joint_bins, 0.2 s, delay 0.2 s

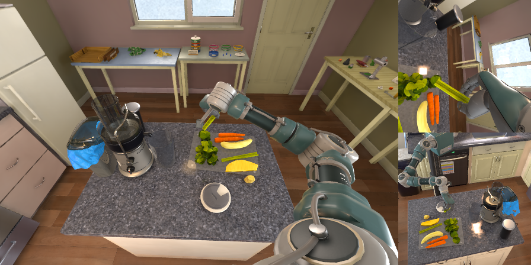R joints 42 61 -36 108 34 -77 9, 583 -363 279, 12 -51 -85, 97 23 0, 15, tips 15 29 124, 24 59 125, 6 59 124, -10 43 56, -22 42 51. Torso joints 914. Base. Head -28 45. Camera 125 -45 724, 62 -33 -71, -47 -88 0

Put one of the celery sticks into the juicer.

146 110 118 129 117 116 114 0 128 128 128 128 128 128 128 128 128 128 128 128 128 128 128 128 128 128 128 128 128
